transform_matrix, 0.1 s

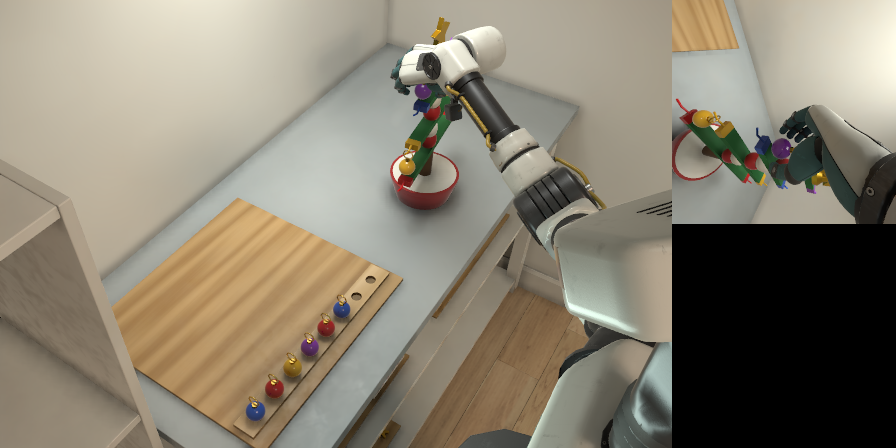R 522 -737 317, 14 -59 -80, 97 23 0, 49, tips 15 15 124, 21 79 126, 4 79 125, -12 79 122, -28 82 109. Base. Camera 62 316 1074, 38 -60 -70, -85 -53 0
matrix: -0.183 0.973 0.141 0.522 0.776 0.231 -0.586 -0.737 -0.603 0.003 -0.798 0.317; gripper: 0.049; thumb: 0.015 0.015 0.124; index: 0.021 0.079 0.126; middle: 0.004 0.079 0.125; ring: -0.012 0.079 0.122; little: -0.028 0.082 0.109
base: 0.000 0.000 0.000

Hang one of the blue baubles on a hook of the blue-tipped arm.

matrix: -0.183 0.973 0.141 0.520 0.776 0.231 -0.587 -0.726 -0.603 0.002 -0.798 0.319; middle: 0.004 0.080 0.125; ring: -0.012 0.078 0.122
